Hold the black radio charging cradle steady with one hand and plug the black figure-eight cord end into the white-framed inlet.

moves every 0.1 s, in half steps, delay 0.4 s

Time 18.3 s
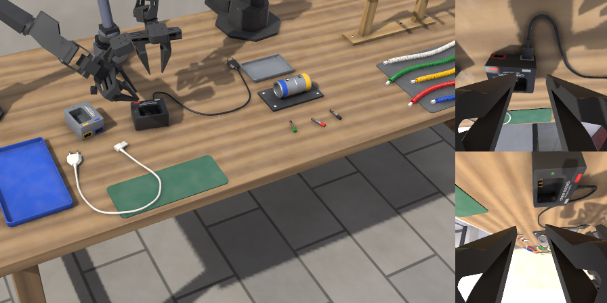C543 R458745562570568522472498596030 L469752595509597476595498530032

hold
hold
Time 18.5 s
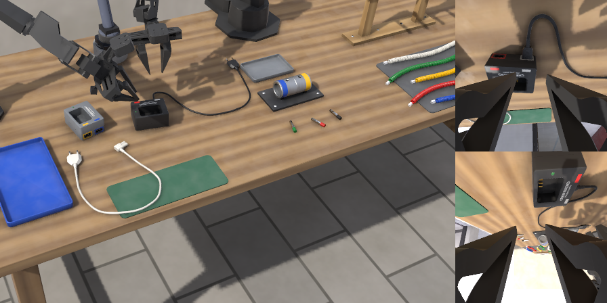C543 R458745562570568522472498596030 L469751595509597476595498530032

hold
hold
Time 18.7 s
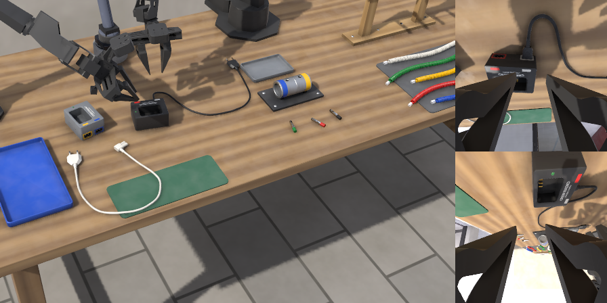C543 R458745562570568522472498596030 L469751595509597476595498530032

hold
hold
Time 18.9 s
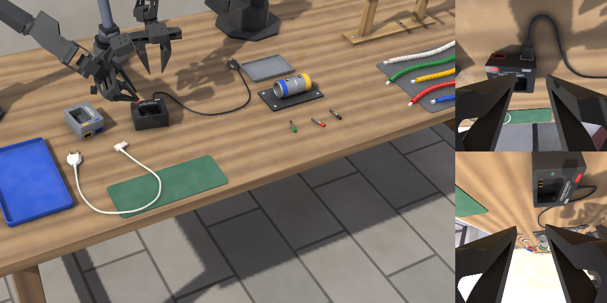C543 R458745562570568522472498596030 L469751595509597476595498530032

done
